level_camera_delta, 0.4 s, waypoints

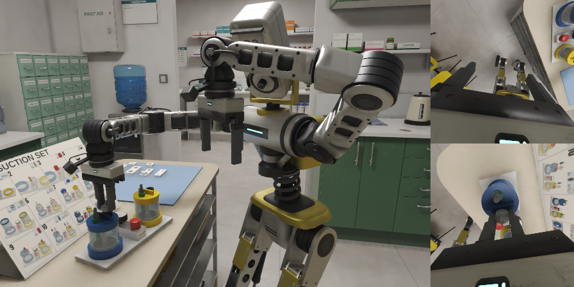R -306 375 782, 0 100 0, -89 0 46, 28. L 8 187 651, 0 100 0, -53 0 84, 110. Base. Camera 520, 0 25 97, 100 1 0

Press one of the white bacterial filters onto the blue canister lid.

R500511500500500500472 L500500500 B500500500
